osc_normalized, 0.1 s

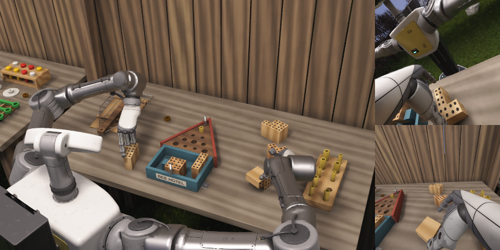R 646 -286 110, -6 64 -76, 100 9 0, 49, tips 11 6 134, 16 95 136, 7 47 80, -11 44 71. L 483 216 90, 0 1 -100, 88 47 0, 70, tips 9 8 134, 16 -110 135, 7 -47 80, -11 -43 71. Base. Camera -431 -839 1188, 62 51 -60, 61 -79 -4

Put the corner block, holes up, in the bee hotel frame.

[-0.004, -0.003, -0.015, 0.030, -0.003, -0.109, 0.06, 0.000, 0.000, 0.000, 0.000, 0.000, 0.000, 0.000, 0.000, 0.000, 0.000, 0.000, 0.000, 0.000, 0.000, 0.000, 0.000, 0.000, 0.000, -0.36, 0.000, 0.000, 0.000, 0.000, 0.000, 0.000, 0.000, 0.000, 0.000, 0.000, 0.000, 0.000, 0.000, 0.000, 0.000]
